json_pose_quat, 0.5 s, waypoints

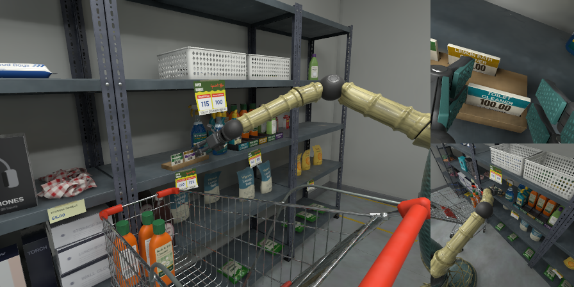R 1054 31 431, 86 -5 -50, -6 -100 -1, 70. Base. Camera 268 930 709, 60 -77 -21, -79 -61 -4
{"arm": {"position": [1.054, 0.031, 0.431], "rotation": [0.012, 0.866, -0.026, 0.499], "gripper": 0.070}, "base": [0.000, 0.000, 0.000]}

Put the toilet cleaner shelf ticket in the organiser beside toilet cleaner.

{"arm": {"position": [1.061, 0.032, 0.431], "rotation": [0.012, 0.866, -0.025, 0.500]}}
